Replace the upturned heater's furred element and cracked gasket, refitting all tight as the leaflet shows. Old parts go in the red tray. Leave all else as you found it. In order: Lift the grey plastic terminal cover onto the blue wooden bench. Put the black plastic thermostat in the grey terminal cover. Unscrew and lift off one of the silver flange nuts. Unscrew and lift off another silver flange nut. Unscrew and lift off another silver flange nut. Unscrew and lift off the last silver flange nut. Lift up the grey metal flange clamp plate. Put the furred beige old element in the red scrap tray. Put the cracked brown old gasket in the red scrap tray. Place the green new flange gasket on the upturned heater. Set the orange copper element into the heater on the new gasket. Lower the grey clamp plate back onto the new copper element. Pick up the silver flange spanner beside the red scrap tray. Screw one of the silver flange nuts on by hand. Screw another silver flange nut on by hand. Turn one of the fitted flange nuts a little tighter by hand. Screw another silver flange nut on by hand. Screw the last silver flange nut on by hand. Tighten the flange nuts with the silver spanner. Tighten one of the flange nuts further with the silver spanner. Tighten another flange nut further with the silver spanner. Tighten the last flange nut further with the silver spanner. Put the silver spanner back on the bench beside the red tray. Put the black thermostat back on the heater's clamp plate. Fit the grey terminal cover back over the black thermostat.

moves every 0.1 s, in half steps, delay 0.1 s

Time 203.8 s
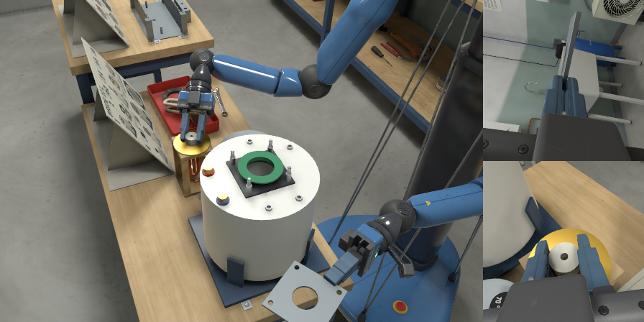C544 R468705481490550414401500512032e553687526 L543694369428500430501600500005e661692437

R500392500
R504390500
R502390500
R502398500
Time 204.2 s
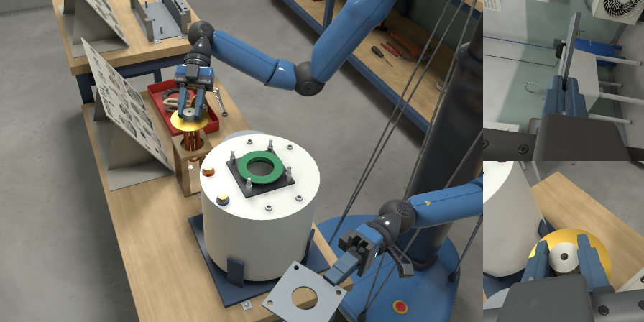C544 R468682481489551415401500513032e548684526 L543694369428500430501600500005e661693437

R506418494
R514436484
R529436465
R545426447
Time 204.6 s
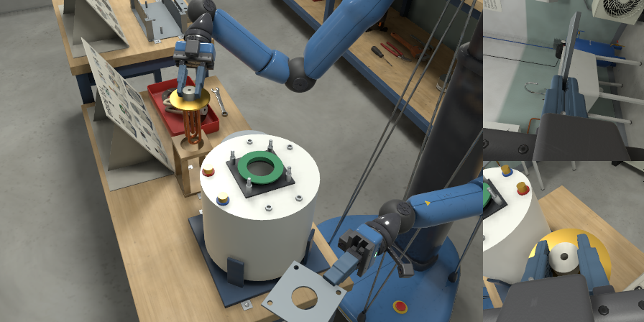C544 R470665478489551414401500513032e542681526 L543694369428500430501600500005e661692437

R555418435
R558418429
R562424425
R564432421
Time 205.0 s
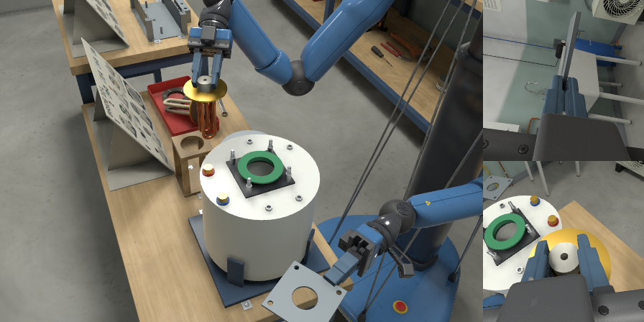C544 R482648463489551415401500513032e540680519 L543694369428500430501600500005e661692437

R568444416
R572452414
R574462410
R574472410
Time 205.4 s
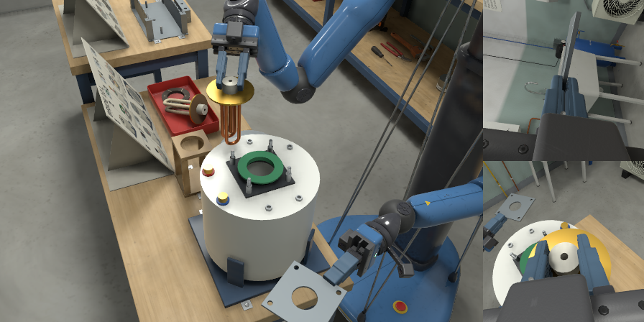C544 R497637444489551414401500513032e539678508 L543694369428500430501600500005e661692437

R572480416
R562486429
R537490459
R512494490
